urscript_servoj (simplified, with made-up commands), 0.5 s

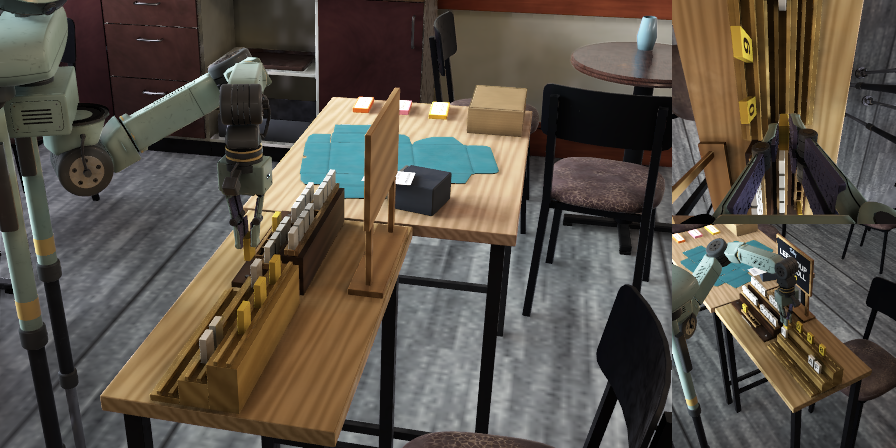R joints -15 113 75 108 64 96 16, 534 -307 159, 0 0 -100, -91 41 0, 11. Torso joints 584. Base. Camera 438 -1716 852, 16 89 -43, 98 -18 0
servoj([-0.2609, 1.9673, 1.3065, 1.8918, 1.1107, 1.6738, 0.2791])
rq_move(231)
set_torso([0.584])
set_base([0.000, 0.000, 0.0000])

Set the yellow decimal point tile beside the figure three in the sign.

servoj([-0.5923, 1.8841, 1.2174, 2.0542, 1.1244, 1.7188, 0.4361])
rq_move(236)
set_base([0.000, 0.000, 0.0003])
